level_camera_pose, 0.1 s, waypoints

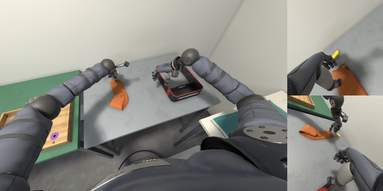R 103 465 433, 0 100 0, -84 0 55, 58, tips 15 10 125, 21 83 125, 4 83 126, -13 84 122, -28 86 109. L -204 545 536, 0 100 0, 31 0 -95, 44, tips 15 -18 124, 21 -76 126, 4 -76 125, -13 -77 121, -28 -79 110. Head -15 55. Camera 607, 0 82 57, 100 0 0
R526616358500600500416500555058t500500500i500500500m500500500r500500500l500500500 L449636384500600500531500405044t500500500i500500500m500500500r500500500l500500500 E500500

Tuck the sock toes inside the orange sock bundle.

R525616358500600500416500555058 L447636387501600499539499408045t500501500i500499500
